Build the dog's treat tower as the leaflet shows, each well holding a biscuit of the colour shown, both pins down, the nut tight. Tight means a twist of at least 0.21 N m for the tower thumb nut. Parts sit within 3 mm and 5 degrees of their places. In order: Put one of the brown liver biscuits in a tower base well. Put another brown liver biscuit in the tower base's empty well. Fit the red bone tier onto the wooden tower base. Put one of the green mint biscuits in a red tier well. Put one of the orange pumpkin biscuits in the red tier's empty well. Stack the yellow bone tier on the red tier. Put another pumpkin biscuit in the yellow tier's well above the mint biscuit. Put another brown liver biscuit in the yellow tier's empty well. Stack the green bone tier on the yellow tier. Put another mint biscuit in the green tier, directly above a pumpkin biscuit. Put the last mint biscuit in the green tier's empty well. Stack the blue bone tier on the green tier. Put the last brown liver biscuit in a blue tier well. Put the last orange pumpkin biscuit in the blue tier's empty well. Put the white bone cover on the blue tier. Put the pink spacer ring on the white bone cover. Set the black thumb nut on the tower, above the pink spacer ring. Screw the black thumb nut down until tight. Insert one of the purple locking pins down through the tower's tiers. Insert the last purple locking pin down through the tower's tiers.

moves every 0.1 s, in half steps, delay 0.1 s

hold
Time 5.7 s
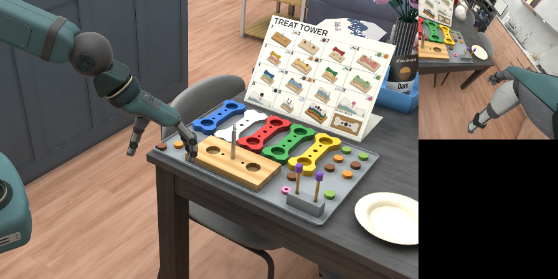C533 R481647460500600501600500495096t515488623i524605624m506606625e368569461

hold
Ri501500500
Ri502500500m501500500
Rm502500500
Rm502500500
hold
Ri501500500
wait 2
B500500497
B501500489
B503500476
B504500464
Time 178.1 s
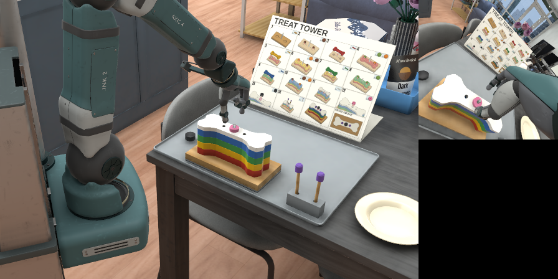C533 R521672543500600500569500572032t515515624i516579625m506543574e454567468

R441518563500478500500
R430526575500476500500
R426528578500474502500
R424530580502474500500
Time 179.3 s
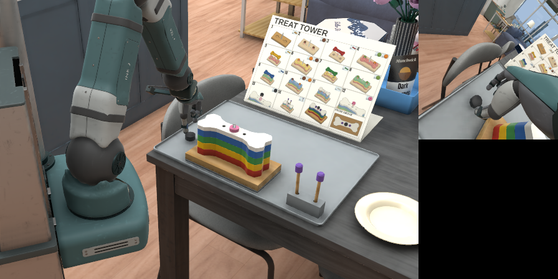C533 R492700575500600500539500592032t515515624i516579625m506543574e464577498

hold
hold
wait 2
R500512498
R500522498t500505500i500495500
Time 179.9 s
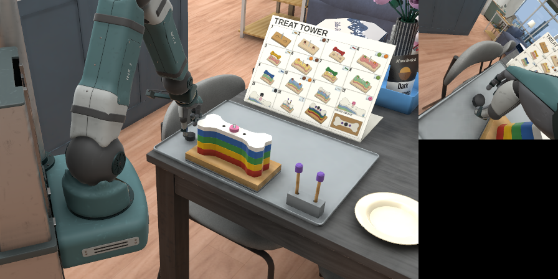C533 R491703575500600500539500592032t515515624i516579625m506543575e464578500

R500526500
R500522500
R500512500t500504500i500496500
Rt500504500i500496500
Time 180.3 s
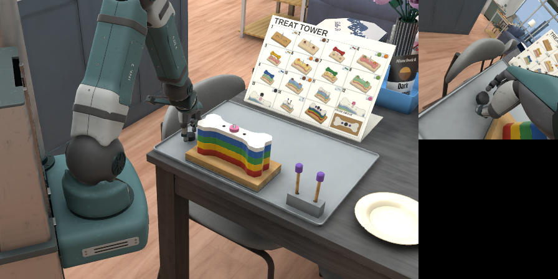C533 R491708575500600500539500592025t516519624i516575625m506543575e466580504

Ri499496500
Rt499504500i499496500
Rt500504500i500496500
Rt499504500i500495500
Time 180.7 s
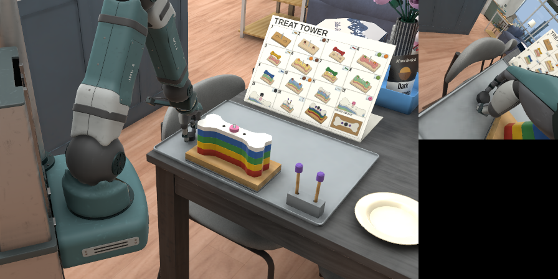C533 R491708575500600500539500592019t516523624i515570625m506543575e466580504

Rt500499500i500499500
R500496500t500503499i500496499m500500499
R500480500t501508498i501493498m500500497
R500458500t501511498i501490498
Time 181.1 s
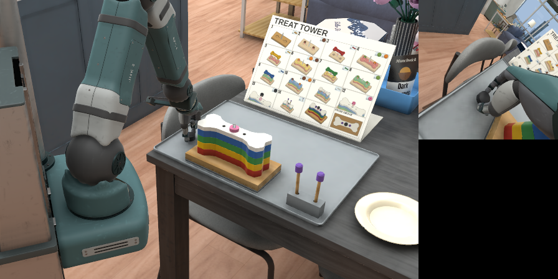C533 R491708575500600500539500592017t515524624i515568625m506543574e466580504

R500430500m500500497
R502412498t501510498m500500497
R509404488500502500500i502490498m500500497
R519406477500506500500m500500497
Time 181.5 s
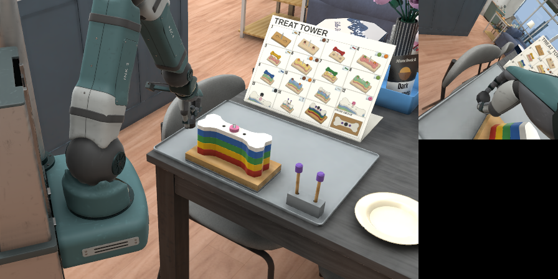C533 R492694575500600500539500592015t515526624i515567625m507543570e462575494

R538420460500512500500m500500497
R553436445500518500500
R563452433498522502500m500500497
R570464427498524500500
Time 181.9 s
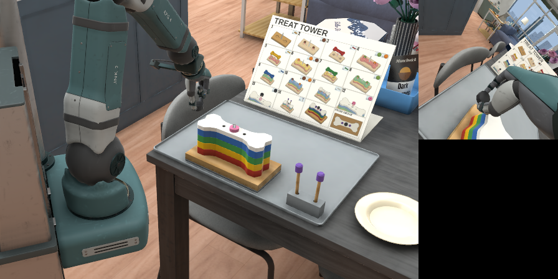C533 R497679569500600501545499589015t515526624i516567626m507543567e457569479

R574472424498524500500
R572474423498524500500m500501498
R565476433500524500500
R557484443500520500500
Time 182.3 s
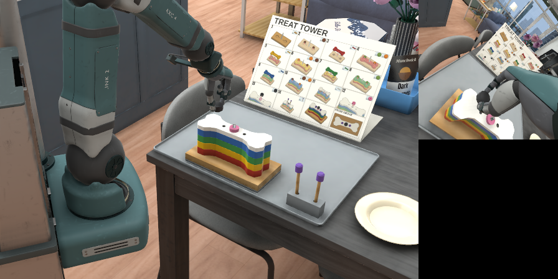C533 R512670552499600500561500579015t515526624i516567626m507544564e454567469

R542500458498514498500
R529514471498508498500
R517524483
R508526492500502500500
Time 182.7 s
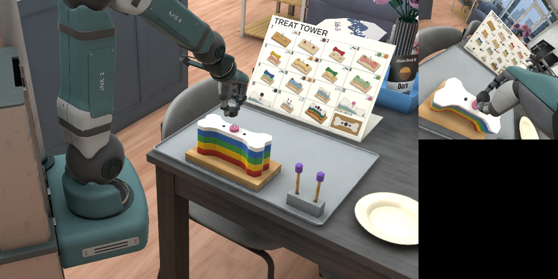C533 R521669543500600500570500572016t515526624i516567626m507544563e453567467

R504516498
R502506498
hold
hold
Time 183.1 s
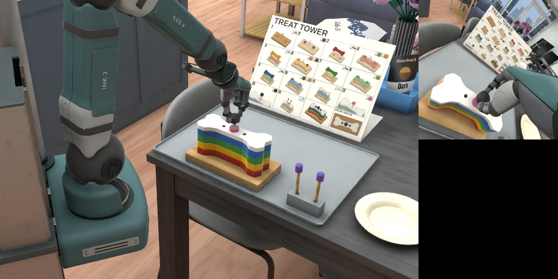C533 R522673543500600500570500571016t515526624i516567626m507544563e455568469

hold
R500500500500500500500
R502502498
R502506498
R500510500
R500510500
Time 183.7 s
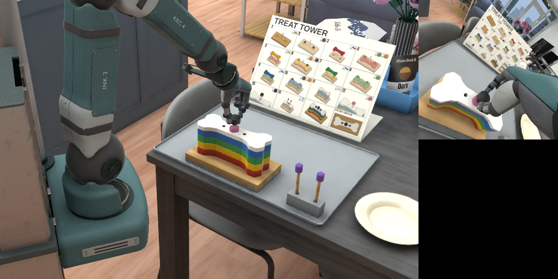C533 R522673542500600500570500571016t515526624i516567626m507544563e455568469

R500510500
hold
Rt502510498m500501499
hold
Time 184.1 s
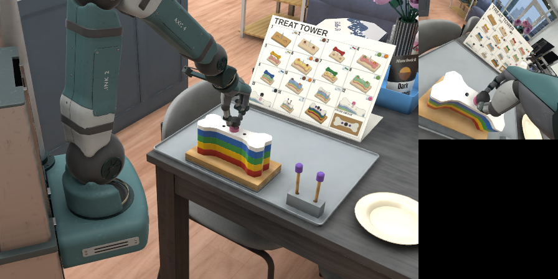C533 R522675542500600500570500571016t516526624i516568626m507545563e456568470

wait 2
Rt501505499i500495499
Rt500499500i500499500
Rt500498500i500502500
Rt500496500i500504500
Rt500493500i500507500m500499503
Rt500495500m500498507
Ri500503500m500498507
